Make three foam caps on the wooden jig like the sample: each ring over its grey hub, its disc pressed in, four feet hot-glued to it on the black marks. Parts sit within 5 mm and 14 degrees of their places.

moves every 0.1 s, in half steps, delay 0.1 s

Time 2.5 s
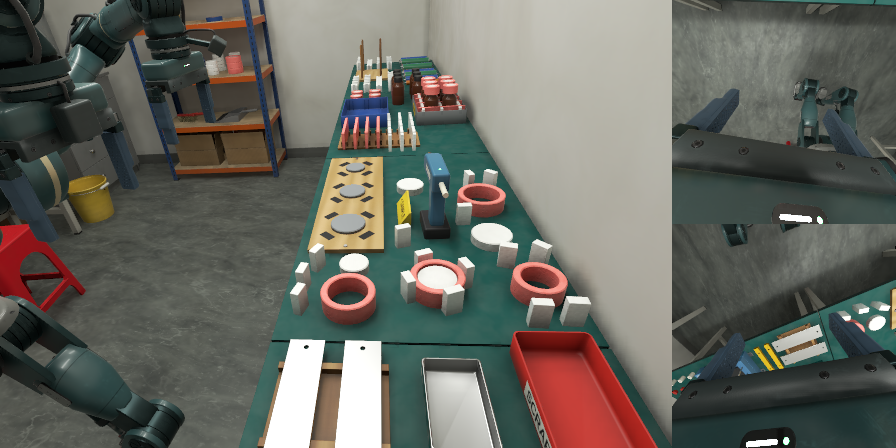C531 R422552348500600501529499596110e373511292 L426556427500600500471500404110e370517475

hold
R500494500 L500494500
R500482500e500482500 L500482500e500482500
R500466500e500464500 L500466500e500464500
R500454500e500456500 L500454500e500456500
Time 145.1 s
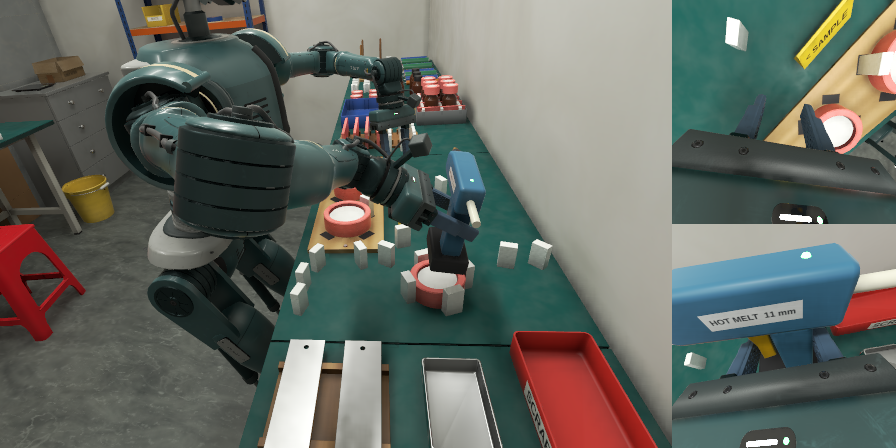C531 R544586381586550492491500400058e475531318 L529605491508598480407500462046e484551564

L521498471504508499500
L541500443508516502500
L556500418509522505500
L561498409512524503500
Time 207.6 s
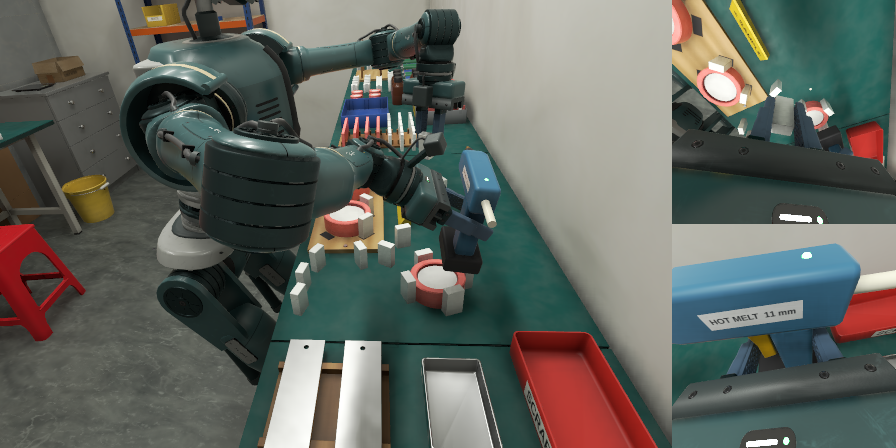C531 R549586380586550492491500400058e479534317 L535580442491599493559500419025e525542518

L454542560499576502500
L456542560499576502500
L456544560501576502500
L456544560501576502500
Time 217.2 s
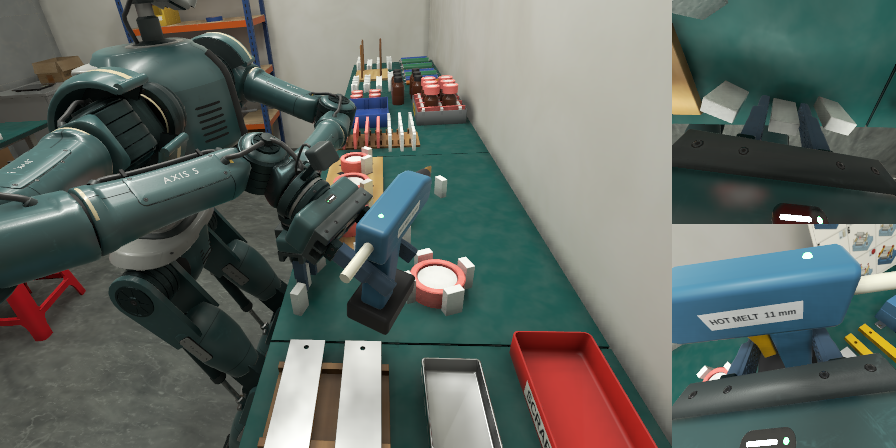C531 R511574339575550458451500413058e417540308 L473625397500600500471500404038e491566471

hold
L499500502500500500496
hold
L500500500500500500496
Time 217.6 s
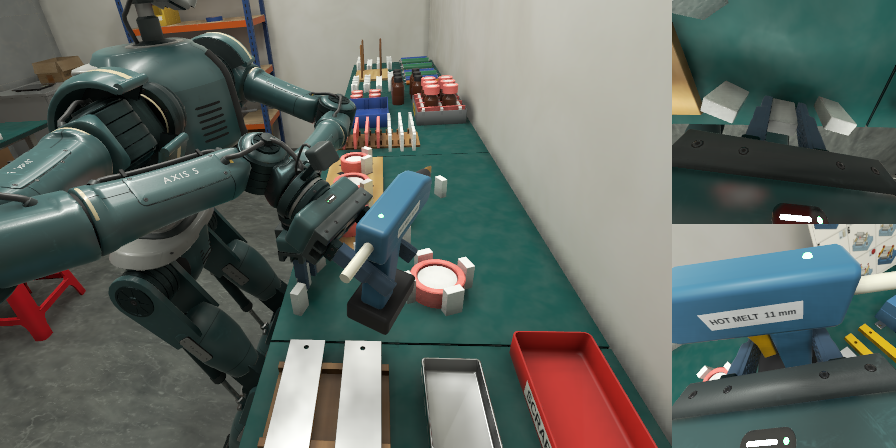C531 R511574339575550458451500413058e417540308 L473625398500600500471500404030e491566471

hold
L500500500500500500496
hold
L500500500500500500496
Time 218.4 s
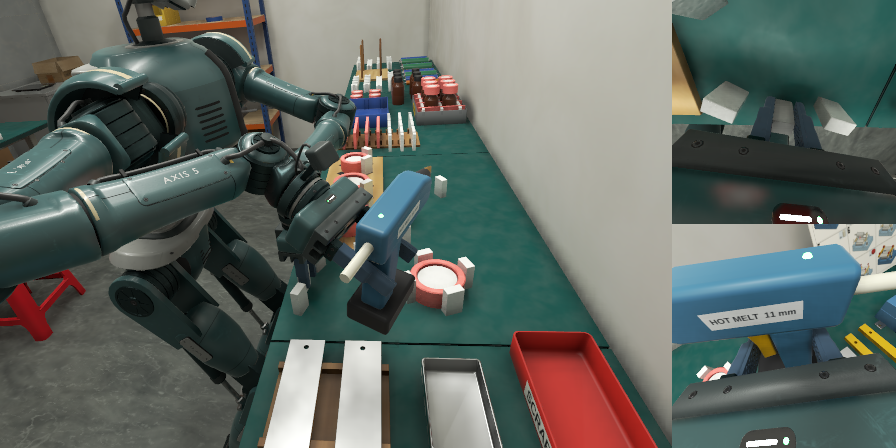C531 R511574339575550458451500413058e417540308 L473622397500600500471500404024e492565471

L507412506500492500500
R500500506 L520400512499478502500
R506506529501494498500 L544408527499456502500
R513512556501486498500e540482505 L563426541502436501500e524450542
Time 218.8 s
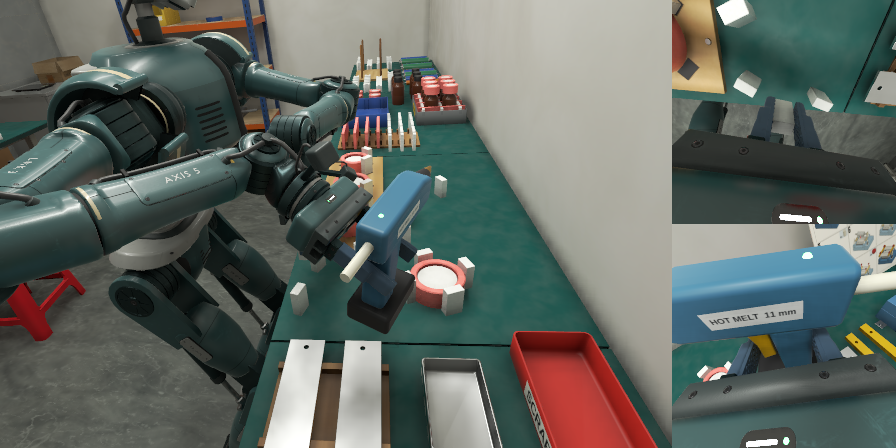C531 R512575341577550459453500412058e419539308 L478602401500600499489499401024e495555474

R520518576500480500500 L574436546502424501500e523450552
R523520589500476500500 L576440546499422502500e518466555
R522524593500474500500 L576442548499422502500e515456552
R522522593500474500500 L578442549500422500500e511448549
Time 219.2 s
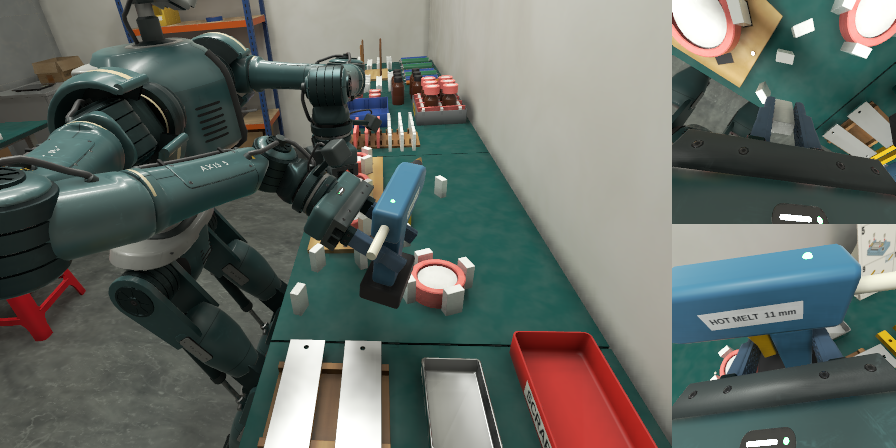C531 R517580360582550473469500405058e434535311 L495588411499600500546500411024e500545485

R522522593500474500500 L578442547500422500500e507456541
R521522589500474500500 L576444546500422500500e503452542
R517518573500478500500 L574442546500422500500e499444539
R513512556500484500500 L574442541500424500500e497452526
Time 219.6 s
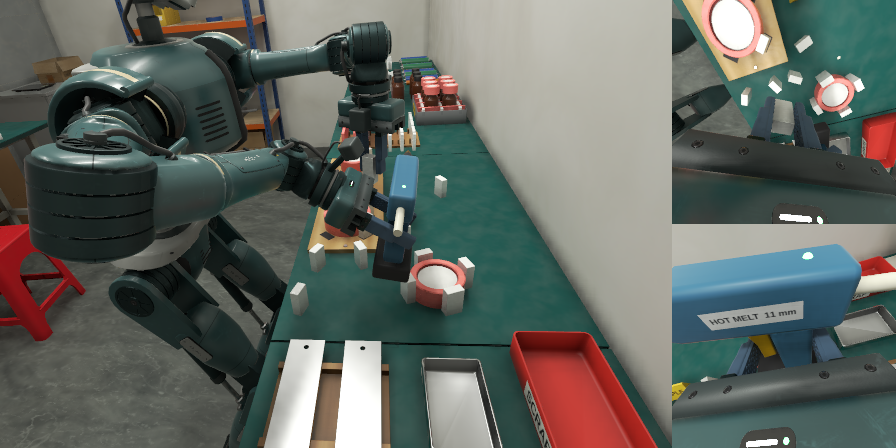C531 R521585379586550489487500401058e450533318 L512575421500600500589500454024e500534495

R506504531 L561452519499436502500
R501502511502498501500 L546462492500450500500
R498498499 L523478471500472500500
L503494466
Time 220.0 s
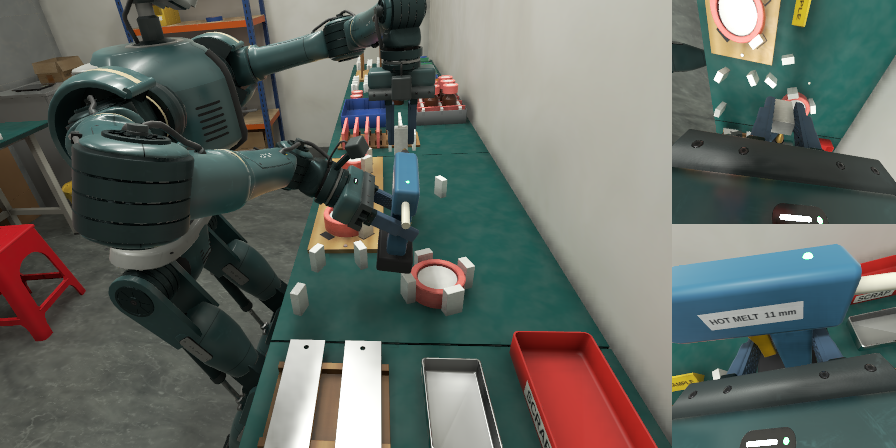C531 R522586383586550492490500400058e453533320 L522567421499600500600500490024e499528491

L498502477
L500500494501500498500
L500500500
hold
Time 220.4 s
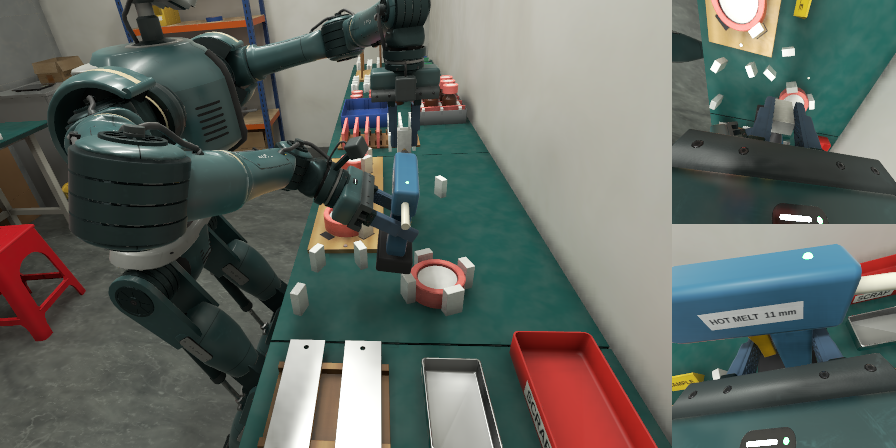C531 R522586383586550492490500400058e453533320 L522567418500600500600500491024e499528488

L498500499
hold
R500498500500500500490
hold
hold
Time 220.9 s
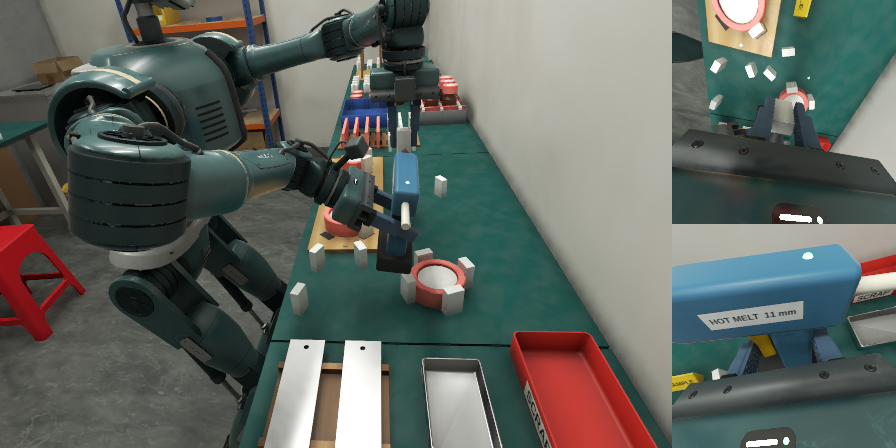C531 R522586383586550492490500400052e453533320 L522567418500600500600500491024e499528488

R500498500500500500490
R499498502500500500490
R499496502501500498490
hold
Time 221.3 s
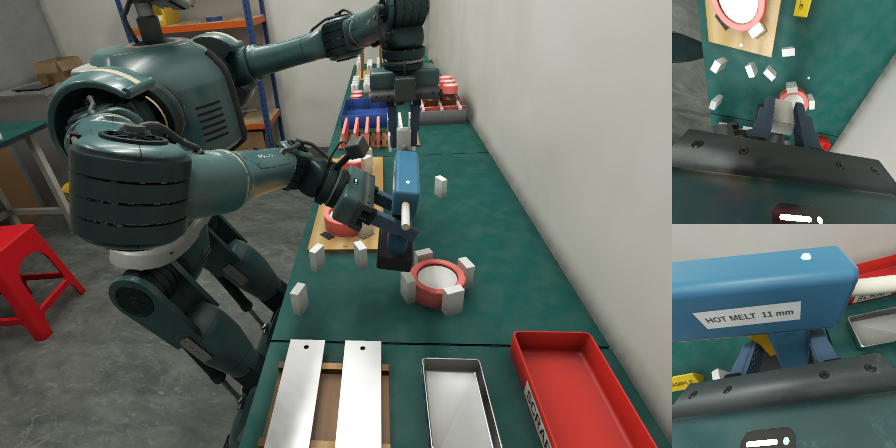C531 R522586383586550492490500400051e453533320 L522567418500600500600500491024e499528488

R498498499500500500500
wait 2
R500498500500500500508
hold
R498498499500500500508
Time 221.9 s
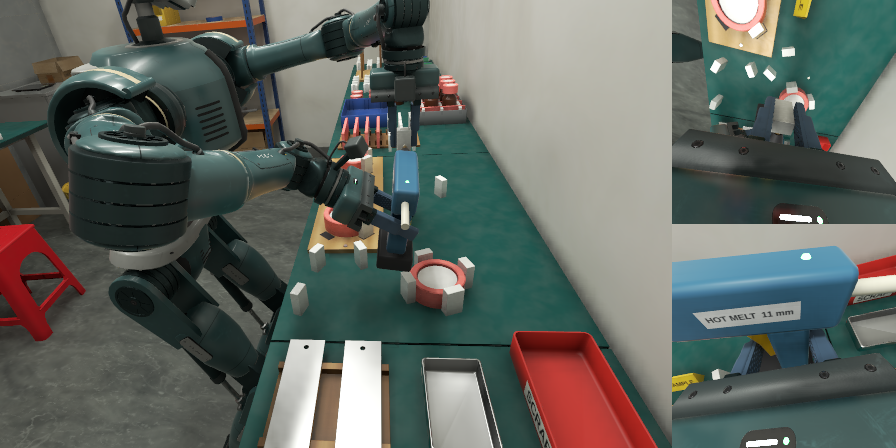C531 R522586383586550492490500400053e453533320 L522567418500600500600500491024e499528488

hold
R500498500500500500508
hold
R499498502500500500508
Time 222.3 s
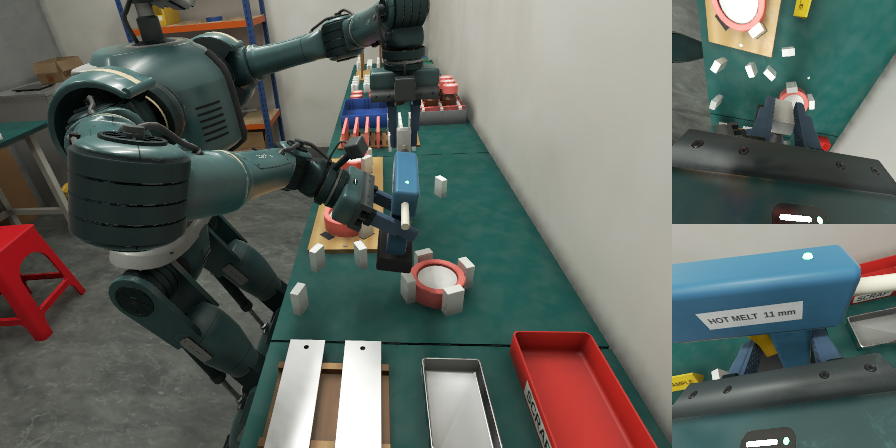C531 R522586383586550492490500400055e453533320 L522567418500600500600500491024e499528488

hold
R498498501500500500508
hold
R500498500501500498508
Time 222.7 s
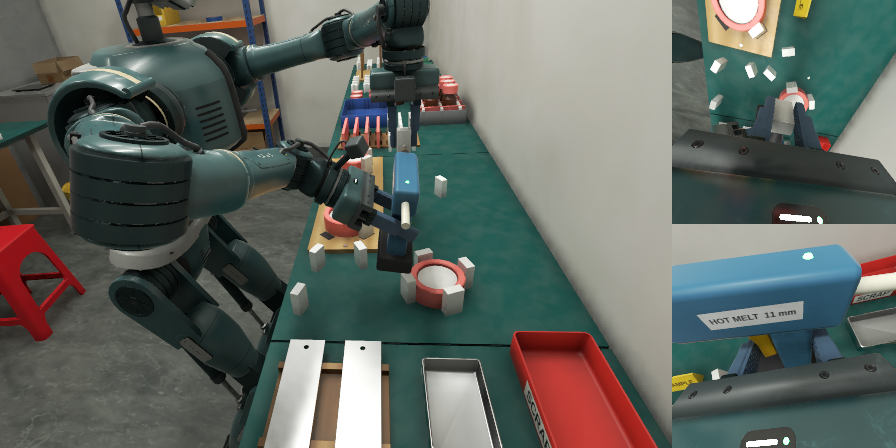C531 R522586383586550492490500400057e453533320 L522567418500600500600500491024e499528488

hold
hold
L498504531500498500500
L493510562500494500500
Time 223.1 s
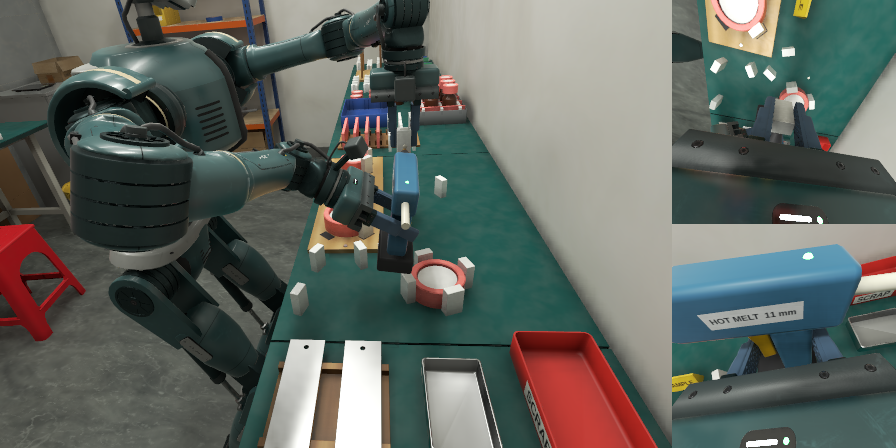C531 R522586383586550492490500400057e453534320 L522567419500600500600500491024e499528491

R499498502500500500508 L471530575499482502500
L444552574499470502500
R498498499 L430562572502464501500
L424566570502460501500
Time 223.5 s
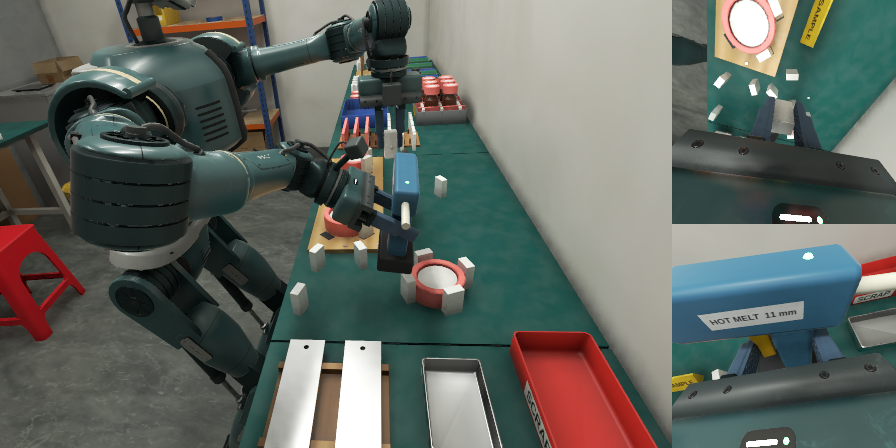C531 R522586383586550492490500400058e453534320 L514576435500600499600500507024e500534511

L424568570501458502500
L422570570499458502500
L423570568499460502500
L425570568501460502500
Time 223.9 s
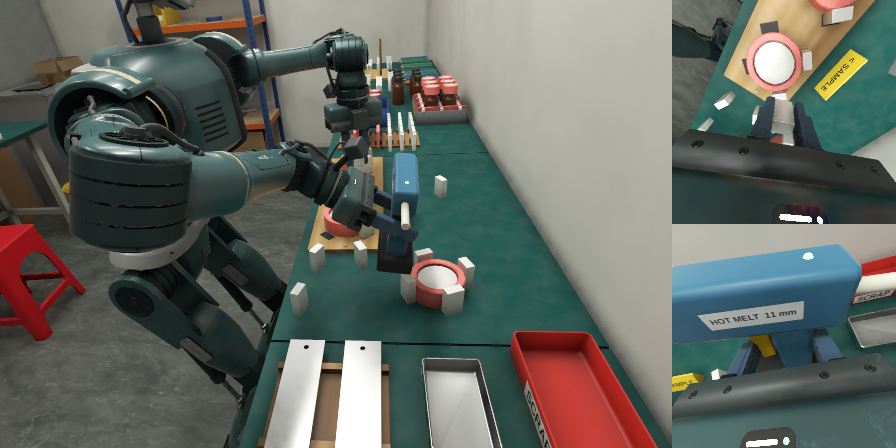C531 R522586383586550492490500400058e453534320 L496591451501600499593500538024e496543528

L430570564501462502500
L439572555500468500500
L461578537500478500500
L480578519501488502500
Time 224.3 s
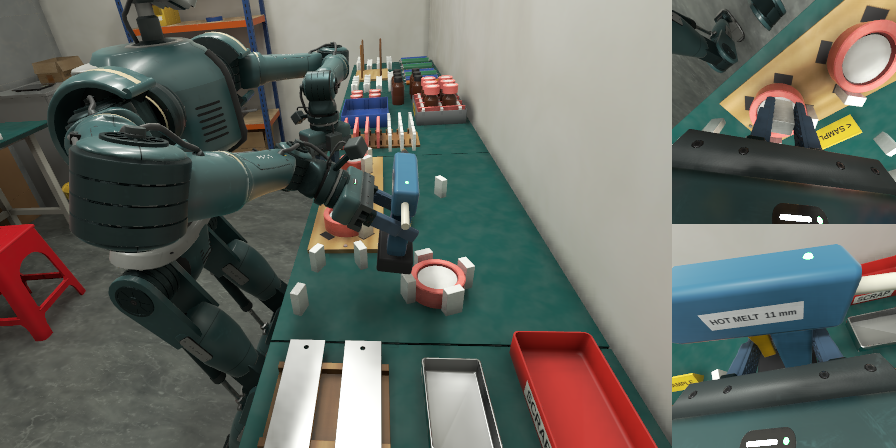C531 R522586383586550492490500400058e453534320 L482607464500600499580500561024e489552540

R500498500 L492564508
L498544501e498516499
L500532500
L502524499501500498500
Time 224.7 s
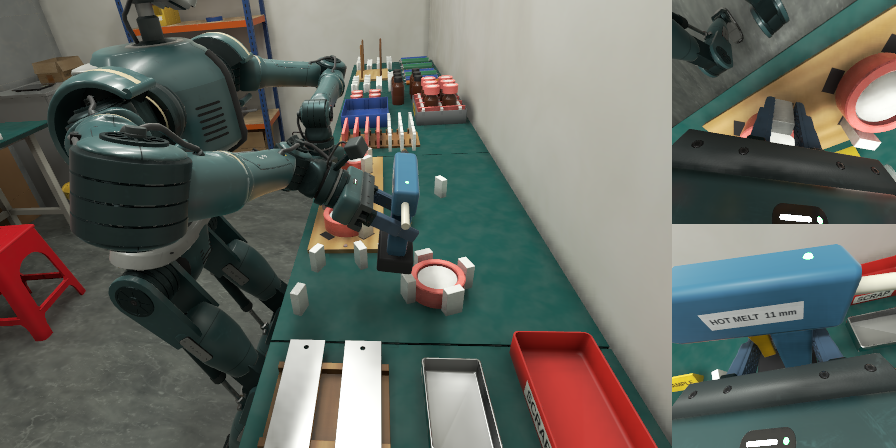C531 R522586383586550492490500400058e453534320 L480620465499600500577501563024e488557540

L500514500
hold
hold
L500500500
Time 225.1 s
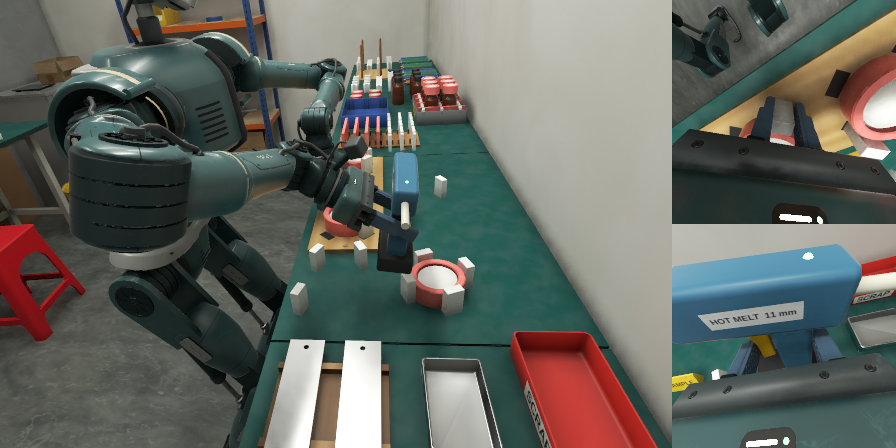C531 R522586383586550492490500400058e453534320 L480622465500600500577500563024e488558540

L501498498
L504498495
L509498490
L509498490
L506500493
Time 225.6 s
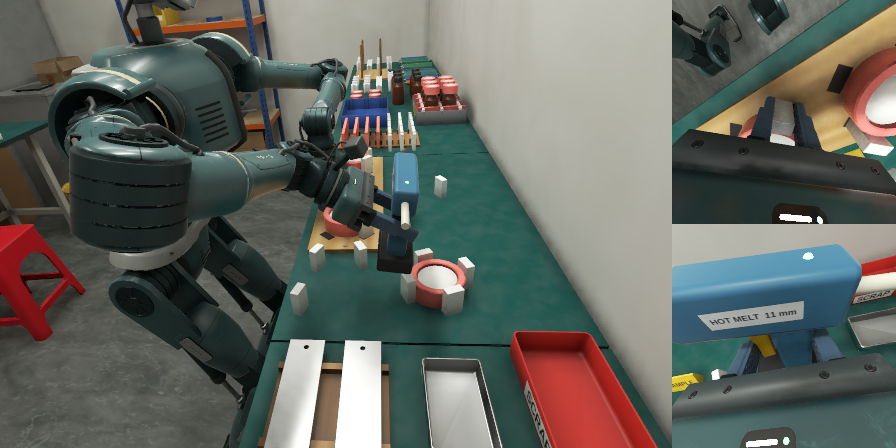C531 R522586383586550492490500400058e453534320 L482622463500600500577500563024e489558538

hold
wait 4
L500500500500500500522
hold
hold
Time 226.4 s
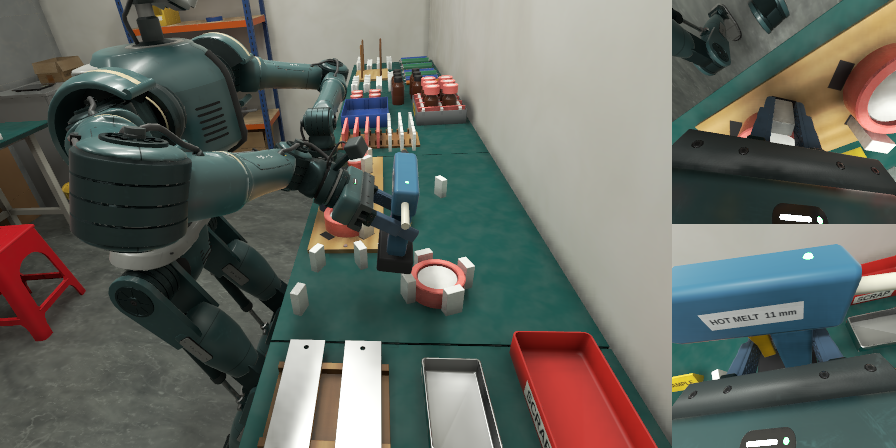C531 R522586383586550492490500400058e453534320 L482622463500600500577500563033e489558538

hold
hold
hold
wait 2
R497490468500508500500 L498468499
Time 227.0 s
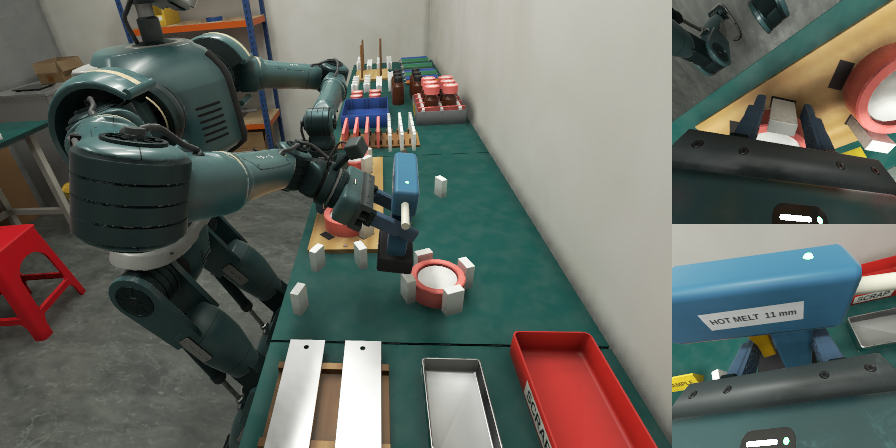C531 R522586383586550492490500400058e453534320 L482622463500600500577500563046e489558538

R493482436500516500500 L499436496500498500500
R491478429502518501500 L505422474500482500500
R491482442500516500500 L515428448499464502500
R497488466500510500500 L525456420499442502500
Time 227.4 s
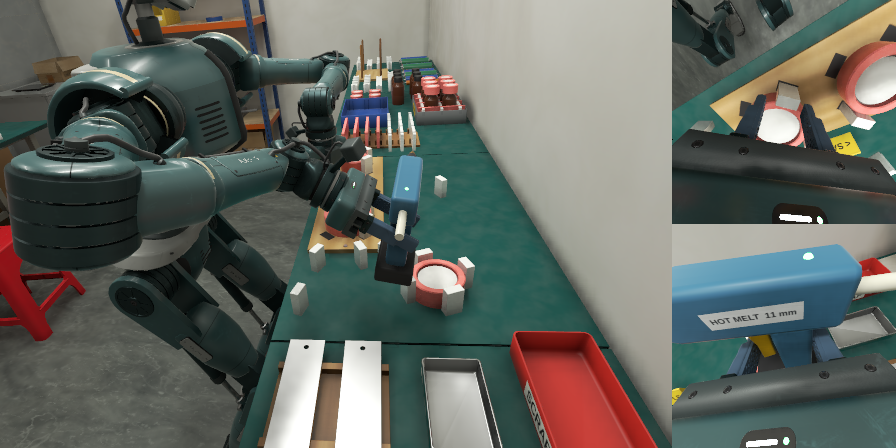C531 R521582369585550481478500402058e442534314 L484606457500600500568500574046e493552532

L529484398499426502500
L529496388500420500500
L531498388500420500500e521498389
R498498499 L531498388498418499500
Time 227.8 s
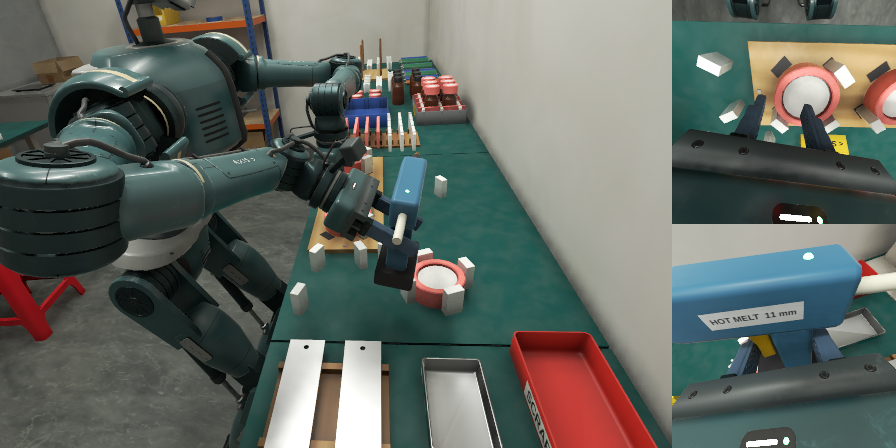C531 R521582368584550480477500403058e441534314 L490604433499600501515500599046e500552508

L529498396498424499500
L524498413498438499500
L517498438498454499500
L511500468498474499500
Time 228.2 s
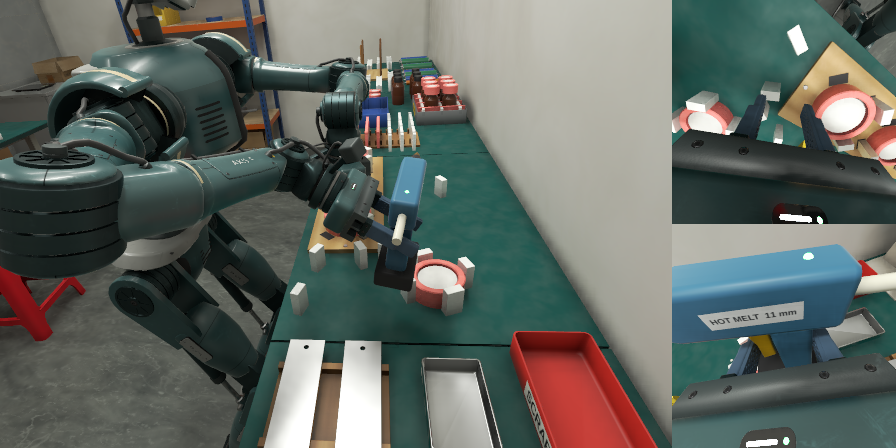C531 R520582367584550480477500403058e441534314 L496604414500600500467500595046e500552490

R499498502
hold
L500500500
L500504500
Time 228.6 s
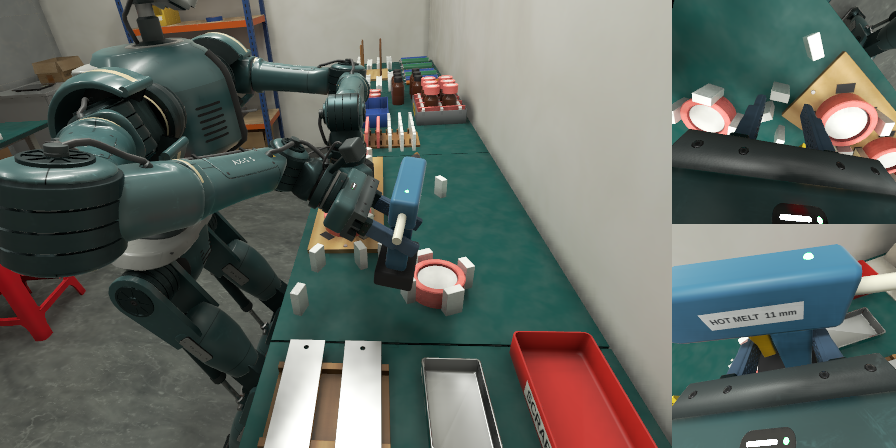C531 R521582368584550480477500403058e441534314 L496604413500600500464500593046e500552489

L506528500
L511556499
L509570498500498500500
L504574499
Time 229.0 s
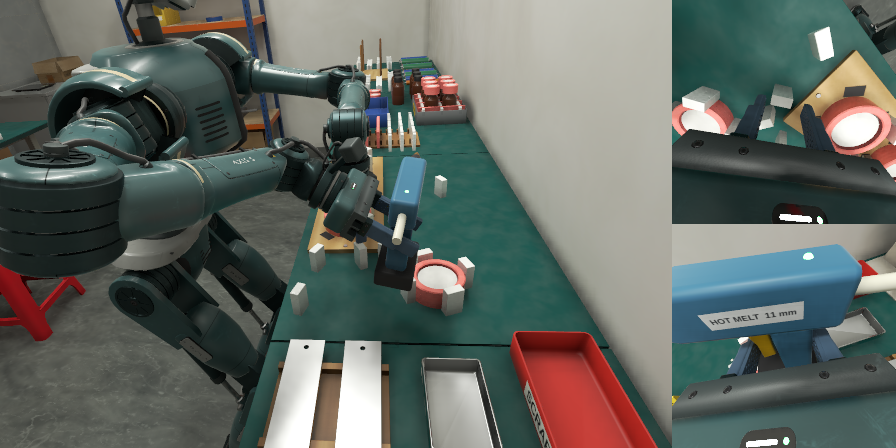C531 R521582368584550480477500403058e441534314 L498614413500600500464500593046e499557488

L502562501
L500544500
L500522500
hold
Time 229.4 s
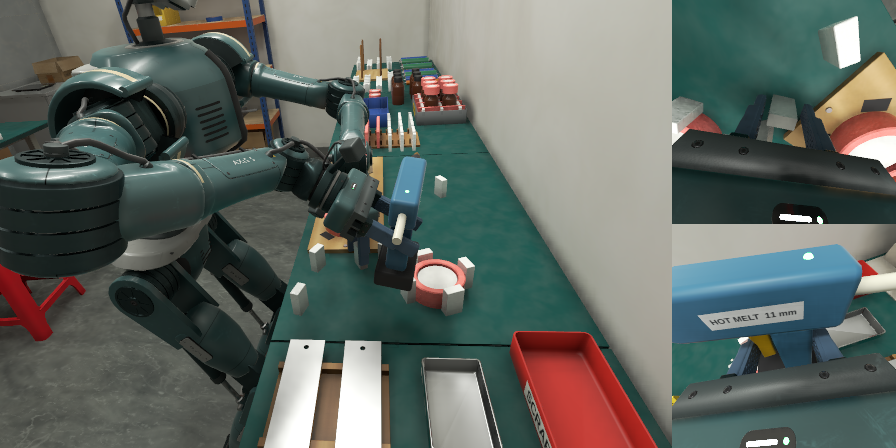C531 R521582368584550480477500403058e441534314 L498625413500600499464500593046e498562488

L500500500
hold
L500500500500500500496
hold
L500498500500500500496
hold
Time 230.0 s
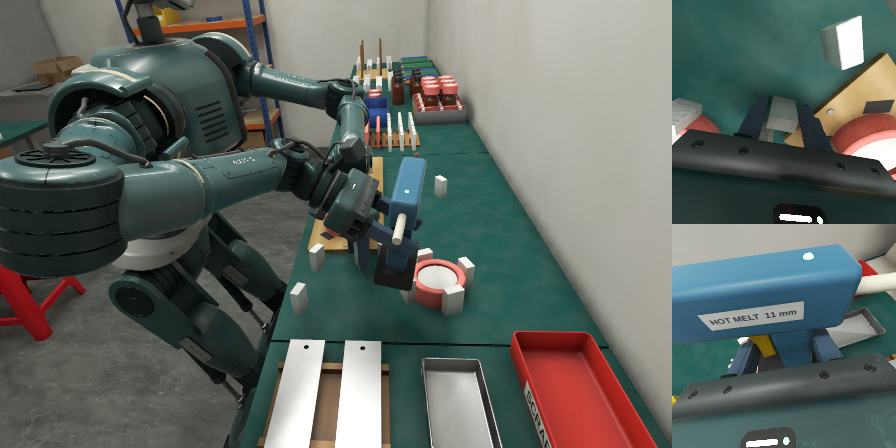C531 R521582368584550480477500403058e441534314 L498625413500600499464500593039e498562488

L500500500501500498496
hold
L498500501500500500496
hold
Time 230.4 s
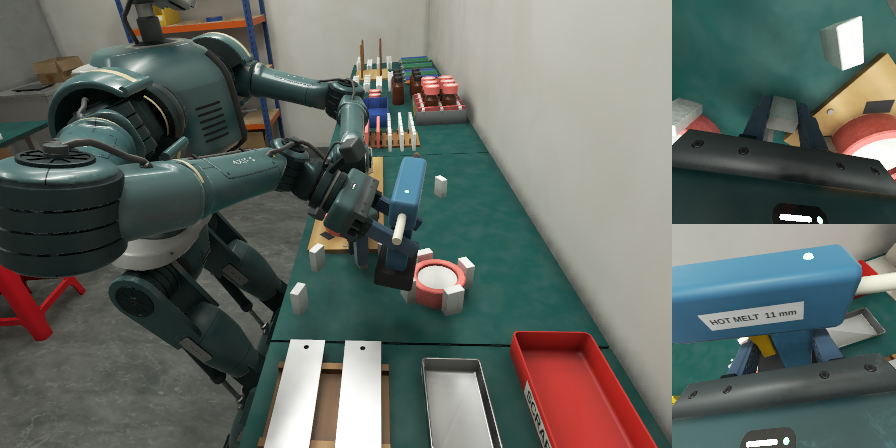C531 R521582368584550480477500403058e441534314 L498625413500600500464500593032e498562488

L500500500500500500496
hold
L500500500500500500496
hold
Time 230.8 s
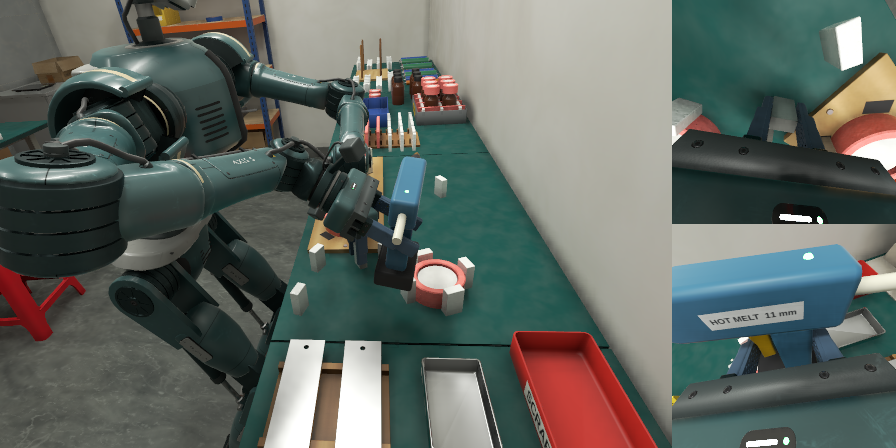C531 R521582368584550480477500403058e441534314 L498625413500600500464500593028e498562488

L500500500500500500496
hold
hold
L500470500
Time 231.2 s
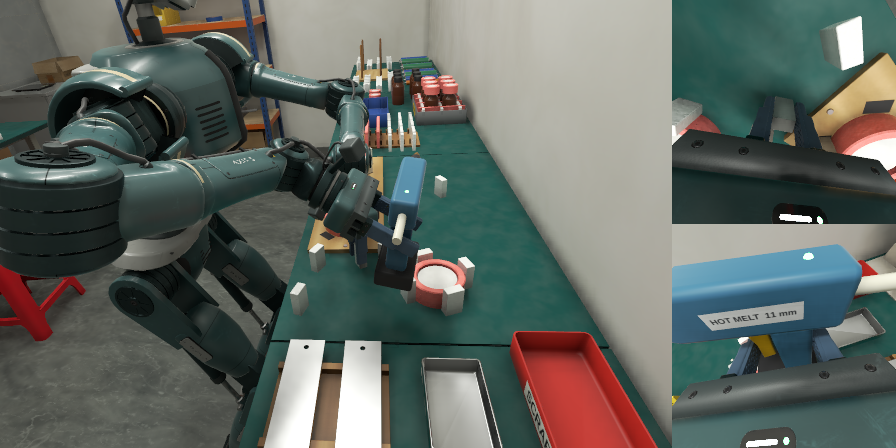C531 R521582368584550480477500403058e441534314 L498625413500600500464500593025e498562488

L499440502500502500500
L503414503500512500500
R498500506 L509402507500524500500
R502506532500492500500 L520410512500546500500
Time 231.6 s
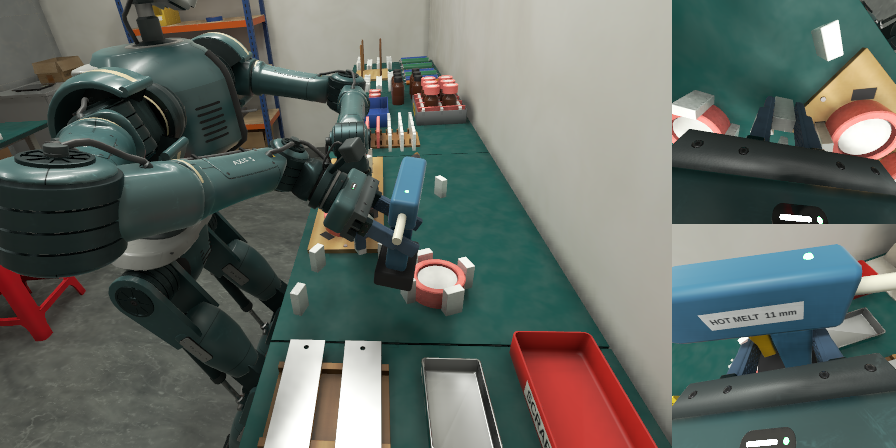C531 R521582368584550480477500403058e442534314 L499610413500600500470501595025e500553489

R505514562500484500500 L528428518500566500500
R507516571500482500500e553496527 L531440521500574500500
R506512560500484500500e543496525 L532446519501576498500
R503508534500490500500e525498515 L532450519501576498500
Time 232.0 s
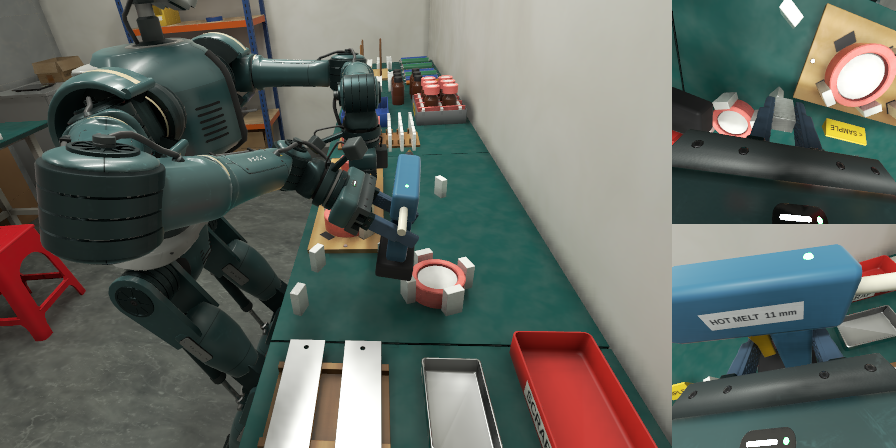C531 R522585380586550489488500401058e452534319 L505594417500600500519500598025e501545493

L530450519501576498500
L532452519501576498500
R498498499 L532452519501576498500
L532452519500576500500
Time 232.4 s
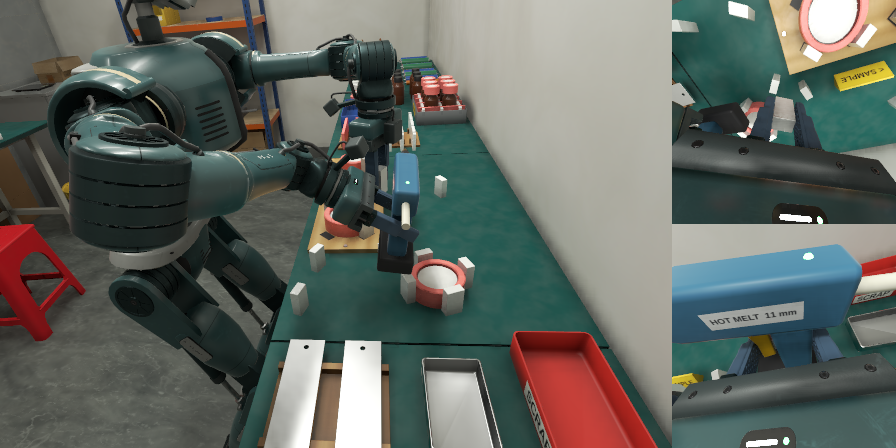C531 R522586383586550492490500400058e453534320 L512583421500600500570500572025e501538495

L532450519501576498500
L531450517501576498500
L530452513501574498500e495460503
L524458494501564498500e493460488
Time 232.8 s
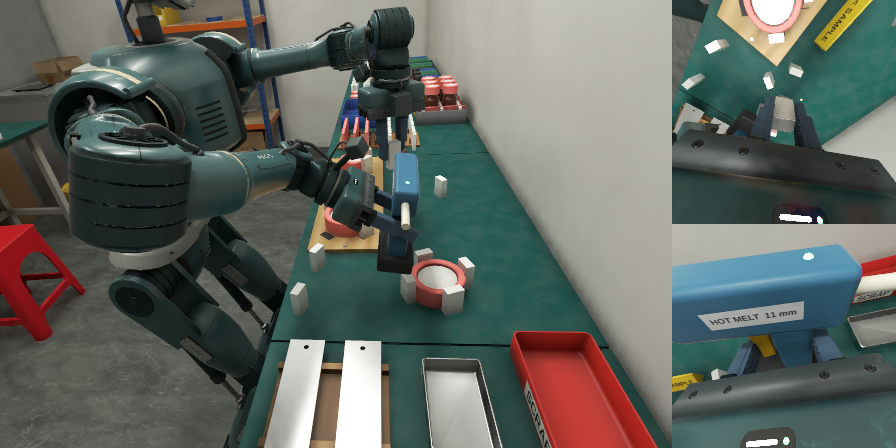C531 R522586383586550492490500400058e453534320 L519572425500600500598500522025e500531496

L517468476501550498500
L506482464500530500500
L500494465
L498500479
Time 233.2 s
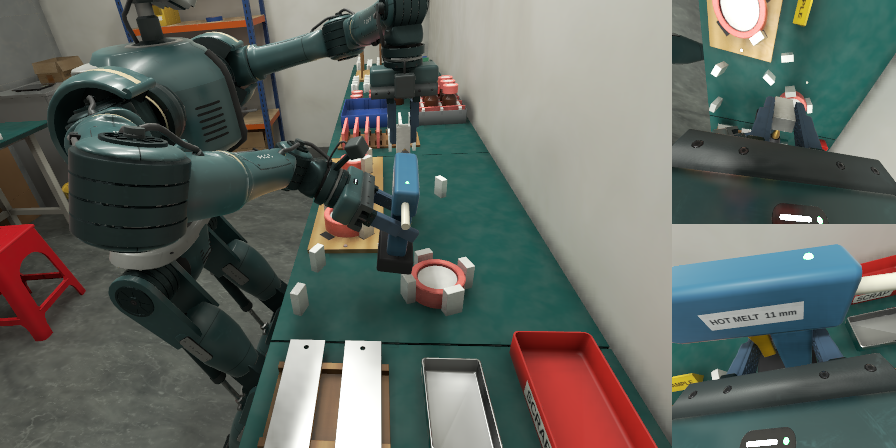C531 R522586383586550492490500400058e453534320 L522566420500600500600500490025e499528488

hold
hold
hold
R499498502500500500490
